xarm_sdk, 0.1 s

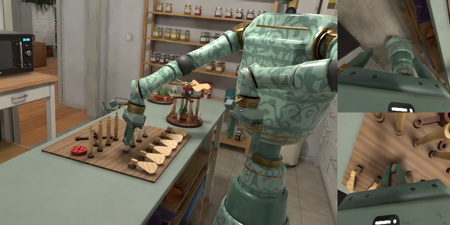R 599 -127 56, 22 1 -98, 3 -100 0, 13. L 298 163 160, -1 0 -100, 0 -100 0, 110. Base. Camera 879 836 504, -40 -86 -30, -92 39 10
right.set_servo_cartesian([598.8, -127.3, 56.2, -179.8, -12.5, 1.5])
right.set_gripper_position(104)
left.set_servo_cartesian([298.2, 163.3, 159.7, -179.9, 0.5, 0.0])
left.set_gripper_position(850)
base.move(0.0, 0.0, 0.0)

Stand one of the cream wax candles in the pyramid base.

right.set_servo_cartesian([598.7, -127.5, 56.1, -179.8, -12.5, 1.5])
right.set_gripper_position(31)
left.set_servo_cartesian([298.1, 163.1, 159.7, -179.9, 0.5, 0.0])
